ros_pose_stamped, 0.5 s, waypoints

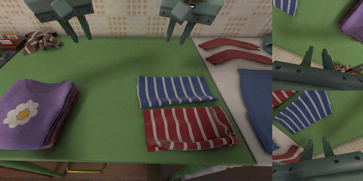R 579 -110 987, 34 0 -94, 24 97 9, 27. L 578 147 993, 35 -1 -94, -24 97 -9, 27. Base. Head 0 50. Camera 244 -1 1159, 64 0 -77, 0 -100 0
right_pose: {position: {x: 0.5789, y: -0.1102, z: 0.9868}, orientation: {x: 0.128, y: 0.977, z: 0.021, w: 0.171}}
right_gripper: {position: 0.0271}
left_pose: {position: {x: 0.5778, y: 0.1470, z: 0.9931}, orientation: {x: -0.125, y: 0.976, z: -0.025, w: 0.175}}
left_gripper: {position: 0.0267}
base: {forward: 0.0000, left: 0.0000, turn_left: 0.000}
head: {pan: 0.000, tilt: 0.873}

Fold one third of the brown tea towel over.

right_pose: {position: {x: 0.5792, y: -0.1091, z: 0.9866}, orientation: {x: 0.128, y: 0.977, z: 0.020, w: 0.171}}
left_pose: {position: {x: 0.5781, y: 0.1480, z: 0.9925}, orientation: {x: -0.125, y: 0.976, z: -0.026, w: 0.174}}
base: {forward: -0.0015, left: 0.1436, turn_left: 0.002}
